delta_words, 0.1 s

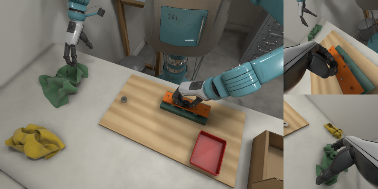R -271 463 524, 0 100 0, -44 0 -90, 96, tips 15 -12 123, 21 106 124, 4 106 125. L 138 514 310, 1 100 -1, 89 -1 -45, 20, tips 14 -29 124, 21 -65 125, 4 -64 124. Base. Camera 592, -4 83 56, 100 5 0

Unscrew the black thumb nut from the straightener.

R down 1 L left 1 up 1 ccw 24 tipleft 1 close 15t502487496i499510497m500502499 B500500500
